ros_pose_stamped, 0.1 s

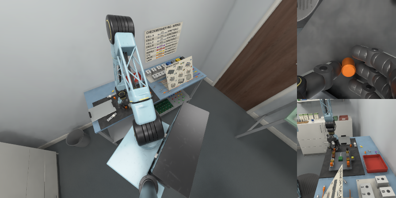R 455 -214 35, 0 0 -100, 99 15 0, 21, tips 0 -20 175, 30 15 177, 0 24 179, -30 15 177. Base. Camera -24 140 968, 28 -50 -82, -87 -49 0
pose: {position: {x: 0.4551, y: -0.2144, z: 0.0349}, orientation: {x: 0.652, y: 0.758, z: 0.001, w: 0.001}}
gripper: {position: 0.0210}
thumb: {thumb_x: 0.0000, thumb_y: -0.0201, thumb_z: 0.1754}
index: {index_x: 0.0303, index_y: 0.0153, index_z: 0.1771}
middle: {middle_x: 0.0000, middle_y: 0.0243, middle_z: 0.1791}
ring: {ring_x: -0.0303, ring_y: 0.0146, ring_z: 0.1767}
base: {forward: 0.0000, left: 0.0000, turn_left: 0.000}

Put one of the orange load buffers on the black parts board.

pose: {position: {x: 0.4551, y: -0.2145, z: 0.0351}, orientation: {x: 0.652, y: 0.758, z: 0.001, w: 0.001}}
gripper: {position: 0.0308}
thumb: {thumb_x: 0.0000, thumb_y: -0.0271, thumb_z: 0.1754}
index: {index_x: 0.0303, index_y: 0.0233, index_z: 0.1781}
middle: {middle_x: 0.0000, middle_y: 0.0280, middle_z: 0.1791}
ring: {ring_x: -0.0303, ring_y: 0.0226, ring_z: 0.1777}
base: {forward: 0.0001, left: 0.0000, turn_left: 0.000}
